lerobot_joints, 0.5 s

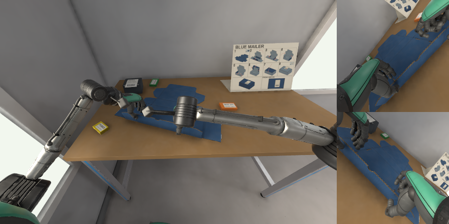R joints 88 23 -86 113 38 -89 83, 487 43 59, 10 1 -99, 99 8 11, 28, tips 16 17 106, 16 77 108, 6 44 74, -10 40 66, -22 39 60. L joints 29 42 -7 119 51 -82 5, 520 232 70, 10 -5 -99, -91 40 -11, 26, tips 15 -27 125, 21 -67 126, 4 -67 126, -12 -68 122, -28 -70 109. Torso joints 220. Base. Camera 156 16 418, 74 15 -65, 18 -98 -3
{"right_j1.pos": 87.9, "right_j2.pos": 23.3, "right_j3.pos": -85.9, "right_j4.pos": 112.9, "right_j5.pos": 38.0, "right_j6.pos": -88.5, "right_j7.pos": 83.3, "right_grip.pos": 29, "right_thumb_x.pos": 15.7, "right_thumb_y.pos": 17.2, "right_thumb_z.pos": 106.5, "right_index_x.pos": 16.4, "right_index_y.pos": 76.8, "right_index_z.pos": 107.6, "right_middle_x.pos": 6.2, "right_middle_y.pos": 43.6, "right_middle_z.pos": 74.1, "right_ring_x.pos": -9.8, "right_ring_y.pos": 40.1, "right_ring_z.pos": 66.0, "right_little_x.pos": -21.6, "right_little_y.pos": 39.5, "right_little_z.pos": 59.9, "left_j1.pos": 29.0, "left_j2.pos": 42.3, "left_j3.pos": -7.1, "left_j4.pos": 119.1, "left_j5.pos": 50.7, "left_j6.pos": -81.7, "left_j7.pos": 4.8, "left_grip.pos": 27, "left_thumb_x.pos": 15.1, "left_thumb_y.pos": -26.7, "left_thumb_z.pos": 124.5, "left_index_x.pos": 20.6, "left_index_y.pos": -67.5, "left_index_z.pos": 125.9, "left_middle_x.pos": 3.9, "left_middle_y.pos": -67.4, "left_middle_z.pos": 125.8, "left_ring_x.pos": -12.3, "left_ring_y.pos": -67.9, "left_ring_z.pos": 121.6, "left_little_x.pos": -27.7, "left_little_y.pos": -70.2, "left_little_z.pos": 109.3, "t1.pos": 219.9, "forward.pos": 0.0, "left.pos": 0.0, "turn_left.pos": 0.0}

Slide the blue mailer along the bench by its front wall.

{"right_j1.pos": 86.2, "right_j2.pos": 23.1, "right_j3.pos": -86.5, "right_j4.pos": 110.8, "right_j5.pos": 37.3, "right_j6.pos": -86.5, "right_j7.pos": 82.7, "right_grip.pos": 29, "right_thumb_x.pos": 15.7, "right_thumb_y.pos": 17.1, "right_thumb_z.pos": 106.5, "right_index_x.pos": 16.3, "right_index_y.pos": 76.1, "right_index_z.pos": 107.9, "right_middle_x.pos": 6.2, "right_middle_y.pos": 43.9, "right_middle_z.pos": 74.2, "right_ring_x.pos": -9.8, "right_ring_y.pos": 40.0, "right_ring_z.pos": 66.3, "right_little_x.pos": -21.4, "right_little_y.pos": 39.5, "right_little_z.pos": 60.0, "left_j1.pos": 28.8, "left_j2.pos": 41.7, "left_j3.pos": -8.7, "left_j4.pos": 117.4, "left_j5.pos": 49.6, "left_j6.pos": -80.7, "left_j7.pos": 4.2, "left_grip.pos": 27, "left_thumb_x.pos": 15.3, "left_thumb_y.pos": -26.4, "left_thumb_z.pos": 124.6, "left_index_x.pos": 20.6, "left_index_y.pos": -67.4, "left_index_z.pos": 125.9, "left_middle_x.pos": 3.9, "left_middle_y.pos": -66.9, "left_middle_z.pos": 125.0, "left_ring_x.pos": -12.4, "left_ring_y.pos": -68.7, "left_ring_z.pos": 121.7, "left_little_x.pos": -27.6, "left_little_y.pos": -70.3, "left_little_z.pos": 109.3, "t1.pos": 220.0, "forward.pos": 0.0, "left.pos": 0.1, "turn_left.pos": 0.0}
